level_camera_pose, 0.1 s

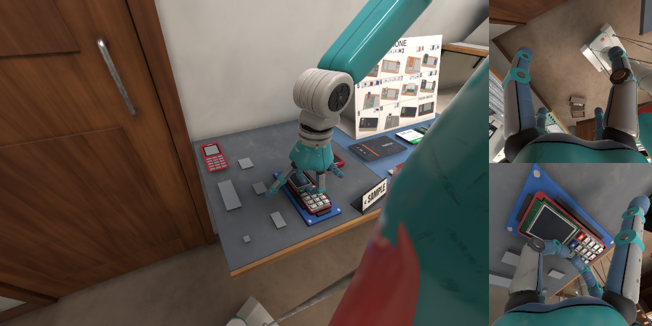R 145 325 266, 9 99 -11, 27 -13 -95, 8, tips 0 -11 111, 92 0 112, 0 11 111, -94 0 111. L -407 -35 42, 0 100 0, 71 0 71, 126, tips 0 73 123, 73 0 123, 0 -73 123, -73 0 123. Base. Head -45 43. Camera 1164, 0 68 73, 100 0 0
R536581317509599489527487405008t500500500i500500500m500500500r500500500 L398491261500600500571500571126t500500500i500500500m500500500r500500500 B500500500 E500500

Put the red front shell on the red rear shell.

R532578312504599489497489401017t500494501i504500497m500506500r498500498
